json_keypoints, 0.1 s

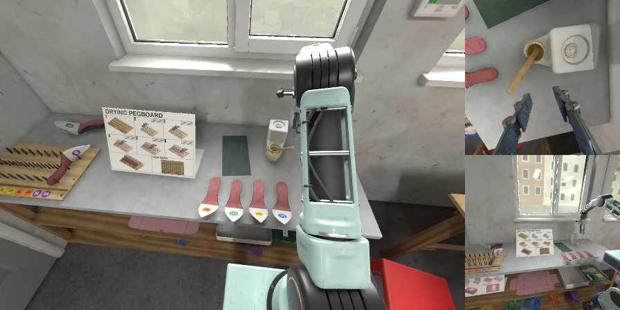R 664 -74 201, 0 -12 -99, 100 1 0, 46. Base. Head 6 49. Camera -2 143 757, 66 7 -75, 10 -99 0
{"arm": {"points": [663.7, -59.7, 320.2, 631.2, -74.6, 201.1, 697.0, -74.0, 201.2]}, "base": [0.0, 0.0, 0.000], "head": [0.101, 0.852]}

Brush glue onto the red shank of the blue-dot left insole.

{"arm": {"points": [665.0, -98.6, 321.2, 632.5, -88.6, 201.5, 698.3, -87.4, 201.8]}, "base": [0.0, 0.1, 0.000], "head": [0.098, 0.850]}
